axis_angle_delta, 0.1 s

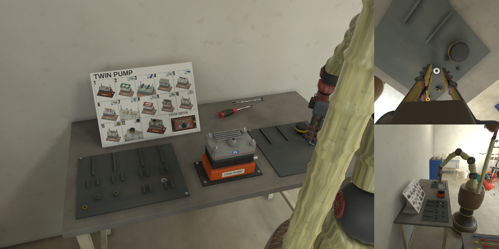R 572 -229 851, 0 0 -100, 78 -62 0, 28. Base. Camera -275 417 1582, 80 -12 -59, -15 -99 0

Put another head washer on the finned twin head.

position: 0.0 0.0 -0.7
base: 0.0 0.0 0.0
